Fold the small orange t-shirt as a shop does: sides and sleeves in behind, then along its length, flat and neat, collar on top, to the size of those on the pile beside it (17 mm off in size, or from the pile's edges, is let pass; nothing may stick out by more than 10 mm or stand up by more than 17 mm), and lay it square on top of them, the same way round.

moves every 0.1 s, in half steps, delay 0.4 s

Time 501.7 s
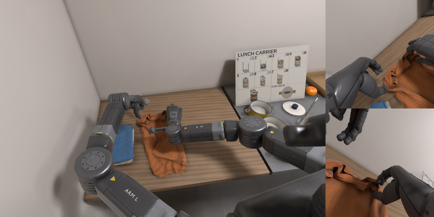C544 R505679428502577564503436577023t515528624i523565626m506566625r491540566l479539559e579639362 L465663419511599510489511401040t515481624i523425625m507426626r490460566l479461560e453612313

R504498510
R505496511
R504496510
R503496508
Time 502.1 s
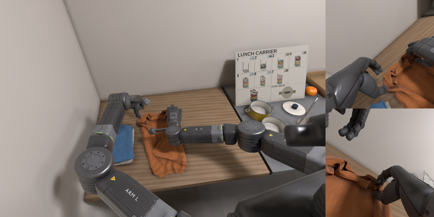C544 R505681430502577564503436577023t515528624i523565626m506566625r491540566l479539559e579642361 L465664419511599510489511401040t515481624i523425625m507426626r490460566l479461560e453612313

hold
hold
hold
hold
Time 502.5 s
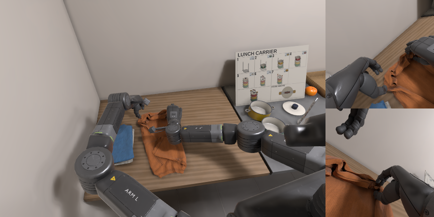C544 R505682432502577564503436577023t515528624i523565626m506566625r491540566l479539559e578642360 L465664419511599510489511401040t515481624i523425625m507426626r490460566l479461560e453612313

R504498502t500505500i500493499m500495500
R503498505
R503498505t500505500i500494500m500495500
R503496505t500504500i500496500m500495500
Rt500504500i500496500m500495500
Rt500504500i500495500m500495500
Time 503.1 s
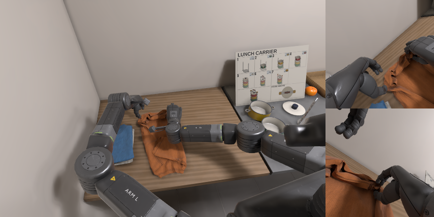C544 R505682433502577564503436577021t515529624i523564626m506565625r491540566l479539559e578641360 L465664419511599510489511401040t515481624i523425625m507426626r490460566l479461560e453612313

Rt500504500i500495500m500495500
Rt500504500i500495500m500495500
Rt500505500i500494500m500495500
Rt500505500i500494499m500494500
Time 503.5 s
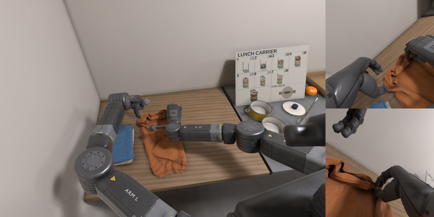C544 R505682434502577564503436577008t515535624i524557625m506558625r491540566l479539559e577641360 L465664419511599510489511401040t515481624i523425625m507426626r490460566l479461560e453612313

Rt500507499m500493499
Ri499497499m499497498
Rt501514496i498494498m499494496r500500499l500500499
Rt502521492i497490496m498490494r500500497l501500497
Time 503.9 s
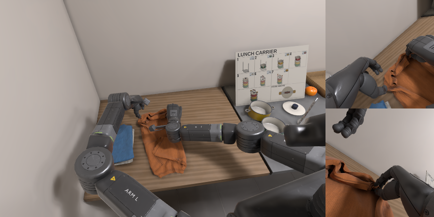C544 R505681434502577564503436577000t515537625i524552626m507553626r491540566l479539559e577641360 L465664419511599510489511401040t515481624i523425625m507426626r490460566l479461560e453612313

Rt502525490i496488495m499488494
Rr500500497
Rr499500497l501500498
R502496499l500500498
R503490501500498500500m496488494r500500497l500500498
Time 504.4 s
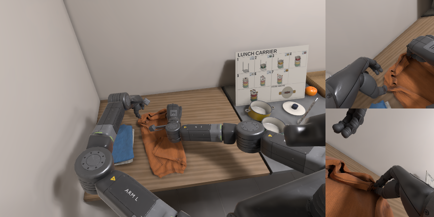C544 R505681434502577564503436577000t515539625i525549625m506551626r491540565l479539558e577641360 L465664419511599510489511401040t515481624i523425625m507426626r490460566l479461560e453612313

R502484503498496501500r500501497l500500498
R504478507494496501500l500501498
R506474510492494503500r500501497l500501498
R506470513490492504500l500501498
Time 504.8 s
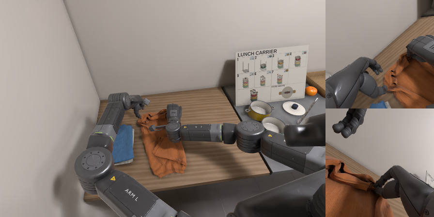C544 R505681434502577564503436577000t516539625i525547625m509551626r490540562l479539556e577641360 L465664419511599510489511401040t515481624i523425625m507426626r490460566l479461560e453612313

R507468515490490504500r500501498
R506470517488488503500l500501499
R507474519486488504500r499501499
R509478523485488502500r499501499l500501499
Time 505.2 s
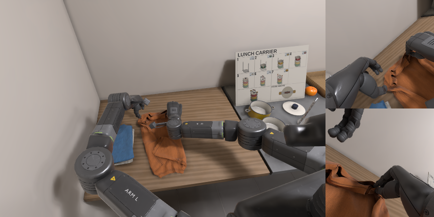C544 R505678435500579561501439579000t514540625i524547625m502548625r490541558l479540553e580639362 L465664419511599510489511401040t515481624i523425625m507426626r490460566l479461560e453612313

R512480523485488502500
R511482521487488501500
R511484521488488503500r500501500
R511488517490490504500
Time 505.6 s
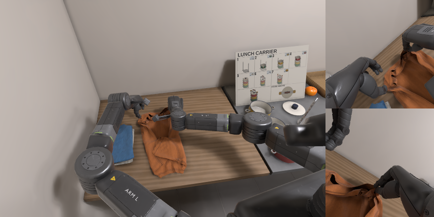C544 R505674439494583555496445583000t514540625i524547625m502548625r490542556l478541551e585636367 L465664419511599510489511401040t515481624i523425625m507426626r490460566l479461560e453612313

R510492513492492503500
R506494506
hold
hold
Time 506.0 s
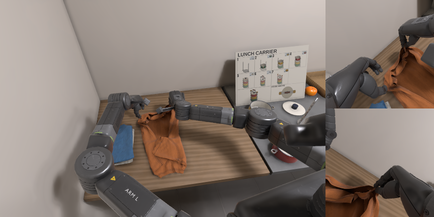C544 R506671443489588546490453588000t514540625i524547625m502548625r490543556l478542551e589633370 L465664419511599510489511401040t515481624i523425625m507426626r490460566l479461560e453612313

hold
hold
hold
hold
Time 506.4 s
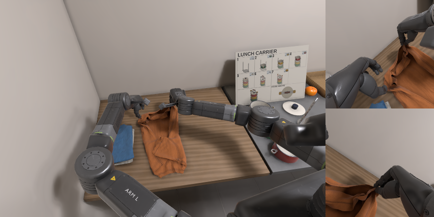C544 R507670445487589543487456589000t514540625i524547625m502548625r490543556l478542551e591633371 L465664419511599510489511401040t515481624i523425625m507426626r490460566l479461560e453612313

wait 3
R507498500498498501500
R514498503497494502500
R524500509494490501500
R528500511492488503500e537494517
R532498513490486504500
R532496513490484504500
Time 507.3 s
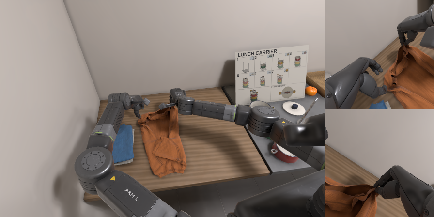C544 R507670445487589543487456589000t514540625i524547625m502548625r490543556l478542551e591633371 L465664419511599510489511401040t515481624i523425625m507426626r490460566l479461560e453612313

R532496513490484504500
R530496510490486504500
R526498508492488503500
R520496506495490503500
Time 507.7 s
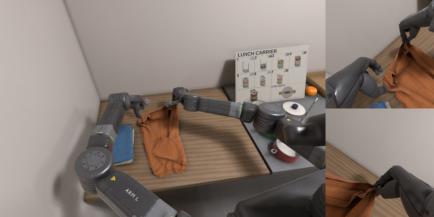C544 R512671447483591537481460590000t514540625i524547625m502548625r490543556l478542551e598632374 L466664419511599510489511401040t515481624i523425625m507426626r490460566l479461560e453612313

hold
hold
hold
R504498500
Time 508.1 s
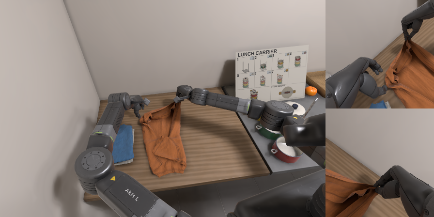C544 R517670449478593530473465590000t514540625i524547625m502548625r490543556l478542551e606632377 L465663419511599510489511401040t515481624i523425625m507426626r490460566l479461560e453612313

R504498500
hold
hold
hold
L505496497503496501500t500497500i500503500m500504500
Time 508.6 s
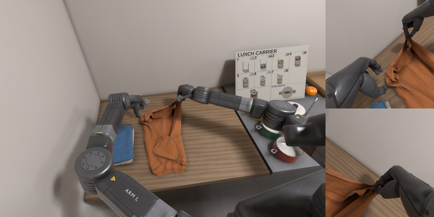C544 R518670449476593528472466589000t514540625i524547625m502548625r490543556l478542551e607632377 L465664419511599510489511401040t515481624i523425625m507426626r490460566l479461560e453612313

L509498495506490501500t500492500i500509500m500506500
L512498493508486502500t500490500i500510500
L514498492510484501500t500496500i500505500m500506500
L515498491511484503500t500497500i500504500m500505500
L515500491512482504500t500499500i500501500m500501500
L518502491514480503500t500492498i500505499m499503498r500500499l500500499
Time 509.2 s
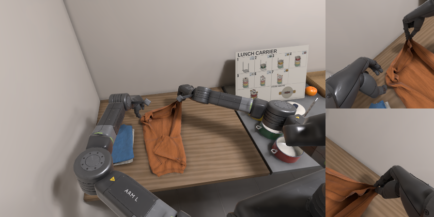C544 R518671450476593528472466589000t514540625i524547625m502548625r490543556l478542551e608632377 L466664419510599512492513401034t515478624i524428625m507429626r490460566l479461560e452612312

L520506490514478503500t499500500i500501500m500501500r499500500l500501500
L521506492517476504500t500494499i500504499m500505499r500500499l500500499
L521508492518476506500t500502501i500499500m500500501r500500501l500500501
L522508494519476505500t501496499i500502499m500502499r501500500l500500499
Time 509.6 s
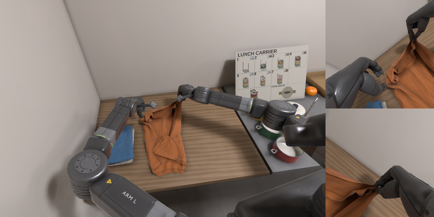C544 R518671450476593528472466589000t514540625i524547625m502548625r490543556l478542551e608632377 L468664418507598520502519402022t515472624i524435625m507435626r490460566l479461560e450609309

L520510495519476507500t500502501i500498501m500498501r500500501l500500501e500534500
L520510495519476507500t500502501e504534507
L520512497520478509500e507534512
L520516497521478508500
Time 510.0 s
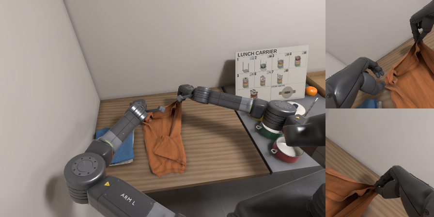C544 R518671450476593528472466589000t514540625i524547625m502548625r490543556l478542551e607632377 L471665417501595530516529406014t515468624i524439625m506438625r490460565l479461559e449610307

L519518500522478510500
L519522500522478512500
L519528500523478514500
L520532502520480513500
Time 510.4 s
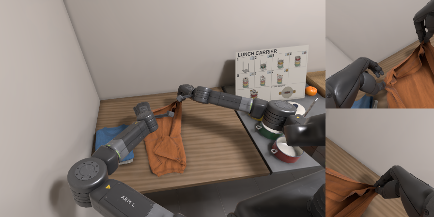C544 R518671450476593528472466589000t514540625i524547625m502548625r490543556l478542551e607632377 L474668417491591540528541413018t515470625i524437626m506436626r490460566l479461560e449617307

L517536504517484513500
L511532503512490509500
L506528501506494506500e518520515
L502522503e512510512
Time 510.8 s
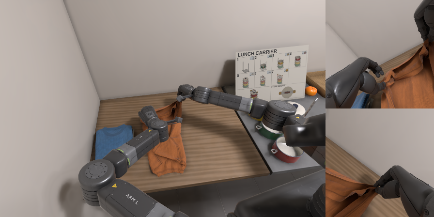C544 R518670450476593528472466589000t514540625i524547625m502548625r490543556l478542551e607632377 L477672417478583551536555425019t515470625i524437626m506436626r490460566l479461560e452625311

L500520504e511508510
L499514506500500500500
L497506507
L495500508
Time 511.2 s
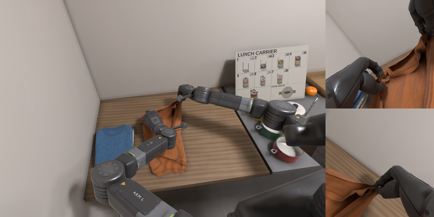C544 R518671450476593528472466590000t514540625i524547625m502548625r490543556l478542551e607632377 L478679418469577556538564433019t515470625i524437626m506436626r490460566l479461560e456632315

L495498510
L493498511
L496498512
L496498509
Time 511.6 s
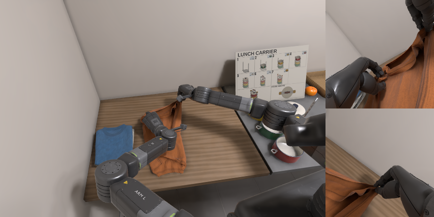C544 R518670450476593528472466589000t514540625i524547625m502548625r490543556l478542551e607632377 L478682420468577556538564433019t515470625i524437626m506436626r490460566l479461560e458633316

L496496509
hold
hold
hold
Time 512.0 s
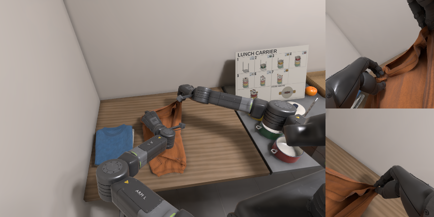C544 R518671450476593528472466589000t514540625i524547625m502548625r490543556l478542551e607632377 L476682422468577556538564433019t515470625i524437626m506436626r490460566l479461560e458634317

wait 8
Lt500494500i500506500m500506500
hold
L500498500t500494500i500506500m500506500
Lt500494500i500507500m500506500
Lt500495500i500506500m500506500
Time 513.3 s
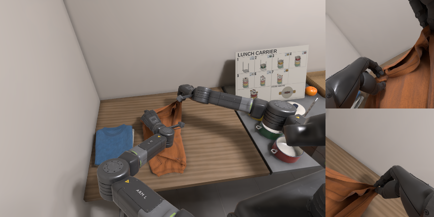C544 R518671450476593528472466589000t514540625i524547625m502548625r490543556l478542551e607632377 L476682423468577556538564433019t515470625i524437626m506436626r490460566l479461560e459634317

Lt500494499i500507499m500506499
L503496498t500494499i500507498m500507499
Lt500493499m500507499
Lt500495500
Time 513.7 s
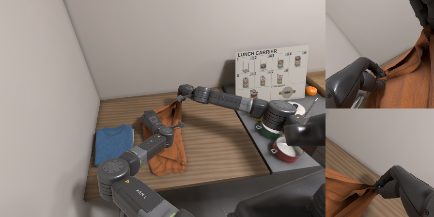C544 R518671450476593528472466589000t514540625i524547625m502548625r490543556l478542551e607632377 L475682423468577556538564433005t515464625i524443626m506443626r490460566l479461560e459634317

Lt501489497i498504499m499505497r500500499l500500499
Lt502481493i497508497m498509494r500500497l501500497
Lt503475490i496511496m498512493
Lt503476490r500500497
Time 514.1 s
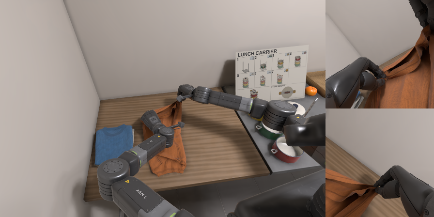C544 R518671450476593528472466589000t514540625i524547625m502548625r490543556l478542551e607632377 L476682423468577556538564433000t515461625i525450625m507448627r490460566l479461560e459634317

L501498502r500500497l501500497
Lr500500497
Lr500500497
Lr500500497l500500498
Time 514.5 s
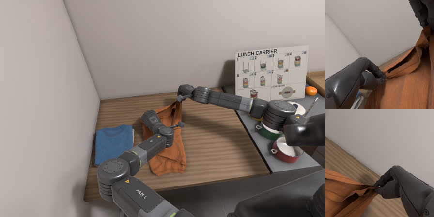C544 R518671450476593528472466589000t514540625i524547625m502548625r490543556l478542551e607632377 L476682423468577556538564433000t514459625i524452625m506448626r490460564l479461558e459634317

Ll500500498
Lr500499497l500500498
Ll500499498
hold
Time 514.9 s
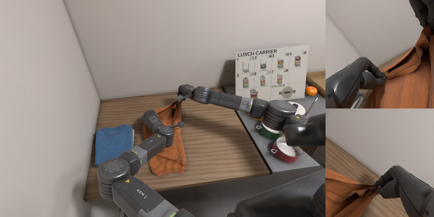C544 R518671450476593528472466589000t514540625i524547625m502548625r490543556l478542551e607632377 L476682424468577556538564433000t514459625i523454624m505448626r490460561l479461555e459634318

Lr499499499
Ll500499499
Lr499499499
Lr500498499l500499499
L502496499
L500490500500502500500
L499482503499504498500
L498474504497506499500
L499470506494508499500
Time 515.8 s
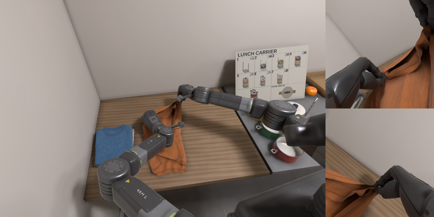C544 R518671450476593528472466589000t514540625i524547625m502548625r490543556l478542551e607632377 L476682424468577556538564433000t514459625i523454624m505448626r490458556l478459551e459634318

L495468508494510499500e490470499
L495468510493512497500
L492468514492514495500
L493470516491516496500
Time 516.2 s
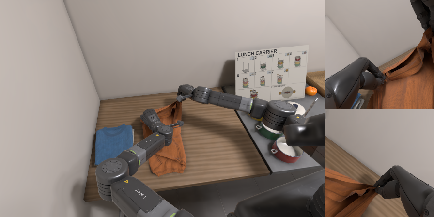C544 R518671450476593528472466589000t514540625i524547625m502548625r490543556l478542551e607632377 L475680424470578556537563432000t514459625i523454624m505448626r490457556l478458551e458632317

L491472520491516496500
L489474521490516495500
L490478522490518495500
L490480522491518494500
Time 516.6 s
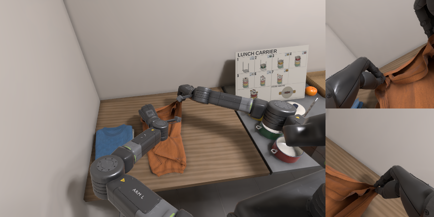C544 R518671450476593528472466589000t514540625i524547625m502548625r490543556l478542551e607632377 L474675426476581554533559427000t514458625i523456623m505448626r490457556l478458551e456627316

L490484522492516495500
L492486521492514495500
L494490518493512497500m500513493
L494492513496510498500
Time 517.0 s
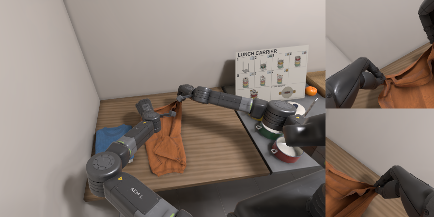C544 R518670450476593528472466589000t514540625i524547625m502548625r490543556l478542551e607632377 L472671430484585551527553420000t513458625i523455624m505448626r490457556l478458551e455622316

L497494507
hold
Lt502478491
L503496498500500500500
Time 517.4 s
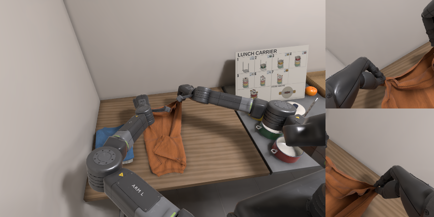C544 R518671450476593528472466589000t514540625i524547625m502548625r490543556l478542551e607632377 L470669435492588547520548415000t514457625i523455624m506448627r490457556l478458551e456618318

hold
hold
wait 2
R503496498 L497496499500502500500
R505494497 L490494499499504498500
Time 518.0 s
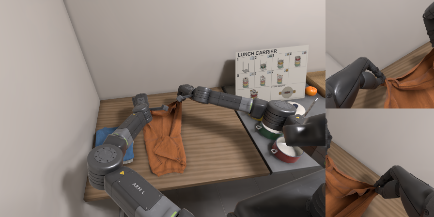C544 R518671450476593528472466589000t514540625i524547625m502548625r490543556l478542551e607632377 L470668436494588547518547414000t515457625i523454624m509447627r490457556l478458551e456617318

R507490496 L484492501497506499500
R510488496 L481492500496508498500
R511488495 L478494499496510498500e507472507
R513488494503500501500 L474490500498510497500e509466506
R512486493 L472490501498510497500
R513486494 L472490501498512497500
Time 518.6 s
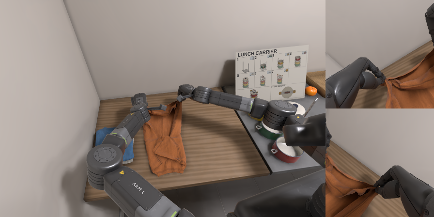C544 R518670449476593528472466589000t514540625i524547625m502548625r490543556l478542551e608632377 L468668436495588546517547413000t515457625i523454624m509447627r490457556l478458551e456615318

R511488495 L474490500496510498500
R510488496 L475484501499508498500e540446530
R510488494 L477482500499508498500e529468520
R511486495503500501500 L477486500498510497500e514498510
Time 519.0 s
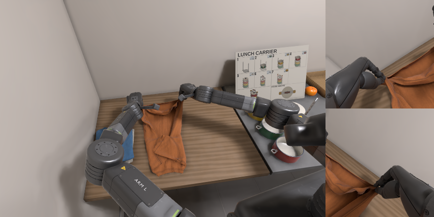C544 R520668449476593529472465589000t514540625i524547625m502548625r490543556l478542551e611631378 L464667436499589545512545411000t515457625i523454624m509447627r490457556l478458551e457609319

R511486495 L475492497495510496500e504514507
R511488495 L473496498495508496500
R509490495 L477494498496508498500
R510490496 L483492499497508499500
